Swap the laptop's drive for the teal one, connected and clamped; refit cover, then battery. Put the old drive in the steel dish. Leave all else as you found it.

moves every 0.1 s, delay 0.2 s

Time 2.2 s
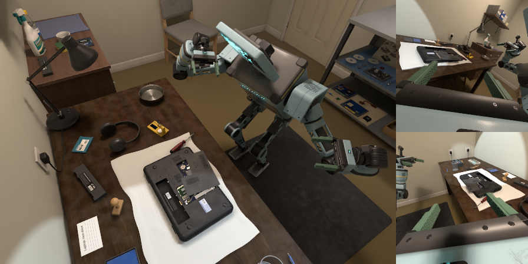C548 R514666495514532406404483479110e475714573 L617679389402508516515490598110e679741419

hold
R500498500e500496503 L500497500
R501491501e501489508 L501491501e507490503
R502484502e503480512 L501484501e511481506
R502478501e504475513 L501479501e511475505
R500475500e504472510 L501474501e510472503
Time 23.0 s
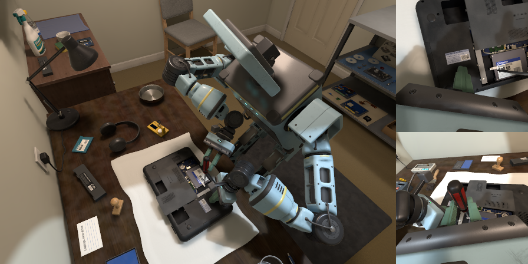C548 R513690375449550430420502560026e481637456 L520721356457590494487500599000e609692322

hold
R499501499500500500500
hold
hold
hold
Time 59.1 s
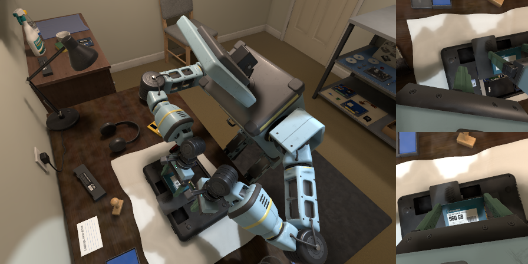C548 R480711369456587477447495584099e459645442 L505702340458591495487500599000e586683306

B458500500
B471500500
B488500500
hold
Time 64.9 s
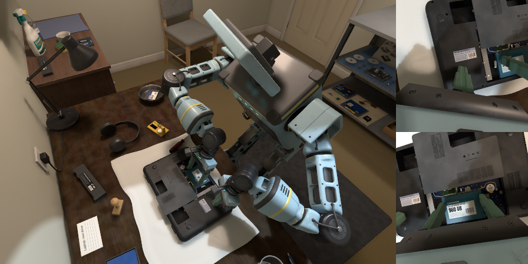C548 R503719384466592478447501585080e477652457 L523719352458591495487500599000e612690321

hold
R501501500500500500480
R502503501
R501506501
R500509500
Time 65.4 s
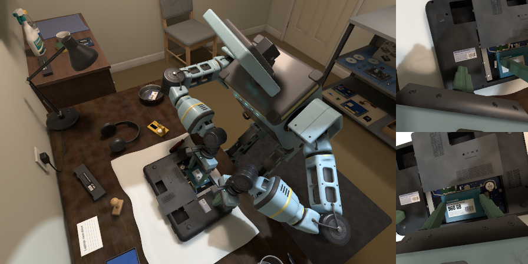C548 R503719384466591478447500585077e478651457 L523719352458591495487500599000e612690321

R499509499
R499510499
R498514499
R498516499
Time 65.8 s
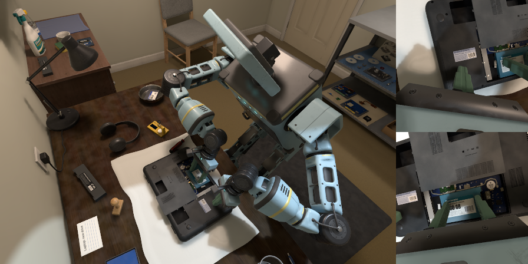C548 R504721384466591478447501585060e478652456 L523719352458591495487500599000e612690321

R497516499
R498515499
R498510500
R499504500
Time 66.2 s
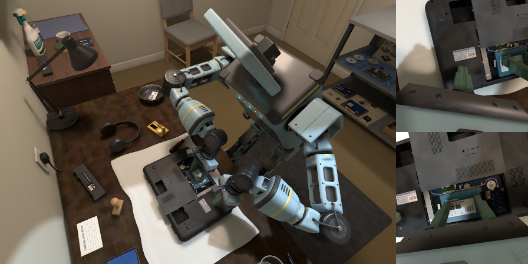C548 R504721384465591478447501585060e478653456 L524719352458591495487500599000e613690321

R500497500
R499489502500500499477 L499500501
R494488514501500498500 L496501508
R488492527502500497464 L492502515
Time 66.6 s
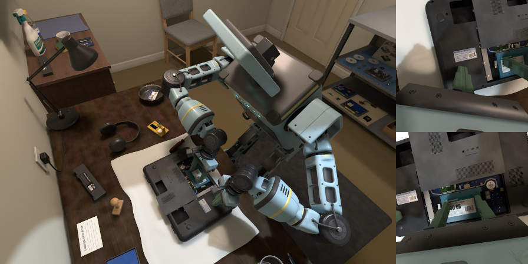C548 R504720384466592478447500585057e478652456 L523719352458591495487500599000e612690321

R486495532502500497500e484492530 L493505512
R487495529502500497500 L497509504
R492496518 L499510500
R497499508 L499509500
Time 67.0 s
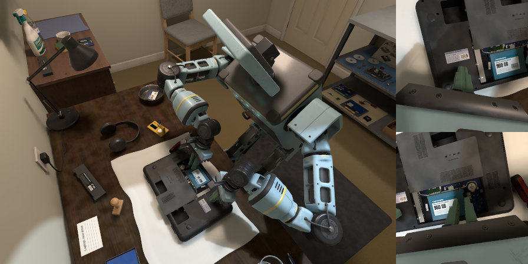C548 R498717395470593480447500585014e472649466 L521721357458591495487500599000e608692322

R498501502501500500500 L499511500
hold
R499501500
hold
